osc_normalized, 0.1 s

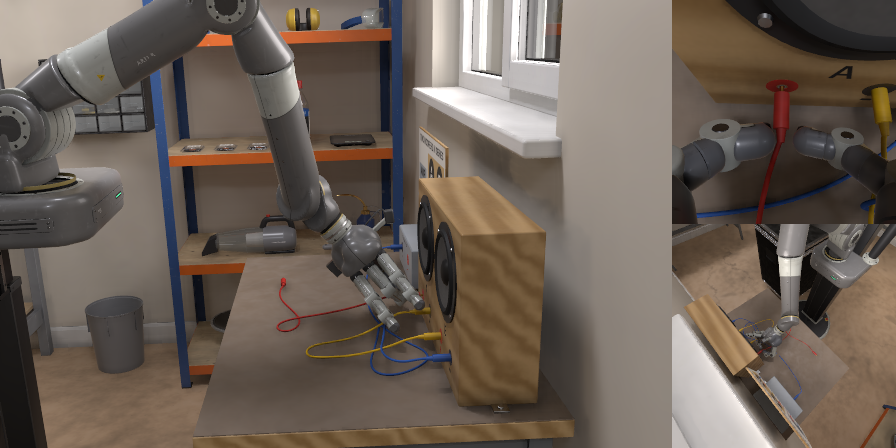R 694 82 49, 67 -8 -74, -6 -100 4, 12, tips 0 -19 158, 30 125 157, 0 17 160, -30 124 157. Camera 500 -1142 537, 5 96 -26, 100 -6 -3

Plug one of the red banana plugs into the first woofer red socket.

[-0.002, -0.001, -0.008, -0.025, -0.001, -0.015, 0.84, 0.000, 0.000, 0.000, 0.000, 0.000, 0.000, 0.000, 0.000, 0.000, 0.000, 0.000, 0.000]
